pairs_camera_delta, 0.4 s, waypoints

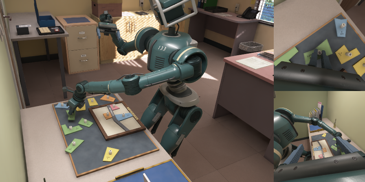R -165 -323 1420, 20 75 -63, -94 -3 -34, 110. L -380 120 1379, -45 68 58, 39 -43 81, 13. Base. Camera 838, 4 -88 -48

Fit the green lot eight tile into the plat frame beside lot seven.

R: position x=+0 y=+0 z=+0 | L: position x=+48 y=-35 z=+4 rotation rx=-0.1 ry=-3.1 rz=-0.8 grip=-7 | base forward=+0 left=+0 turn_left=+0.0
